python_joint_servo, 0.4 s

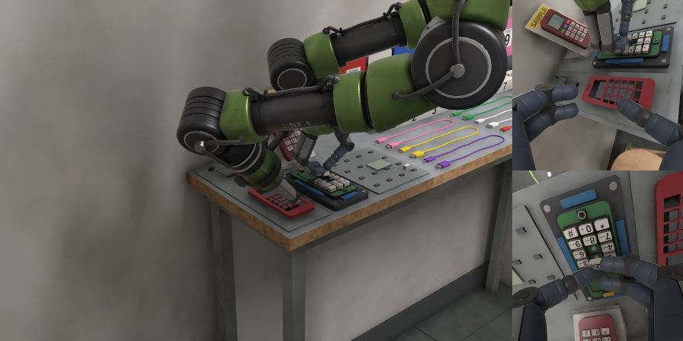R joints -49 25 46 -23 -107 -28, 416 79 36, 6 -5 -100, 21 98 -4, 3, tips 0 -10 130, 12 11 131, -12 8 130. L joints 33 -10 88 31 -106 -48, 396 221 84, 55 -66 -52, -80 -24 -55, 40, tips 0 29 130, 12 -28 131, -12 -28 131. Torso joints 805. Base. Camera -349 811 534, 72 -54 -42, -61 -79 -3
right.servo_j([-0.847, 0.443, 0.802, -0.405, -1.870, -0.484])
right.gripper.move(0.003)
right.move_thumb(0.000, -0.010, 0.130)
right.move_index(0.012, 0.011, 0.131)
right.move_middle(-0.012, 0.008, 0.130)
left.servo_j([0.581, -0.174, 1.531, 0.543, -1.848, -0.841])
left.gripper.move(0.040)
left.move_thumb(0.000, 0.029, 0.130)
left.move_index(0.012, -0.028, 0.131)
left.move_middle(-0.012, -0.028, 0.131)
torso.move(0.805)
base.move(0.000, 0.000, 0.000)

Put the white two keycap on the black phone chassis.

right.servo_j([-0.848, 0.466, 0.733, -0.407, -1.825, -0.477])
right.gripper.move(0.000)
right.move_thumb(0.000, -0.009, 0.129)
right.move_index(0.012, 0.009, 0.130)
right.move_middle(-0.012, 0.007, 0.130)
left.move_thumb(0.000, 0.030, 0.130)
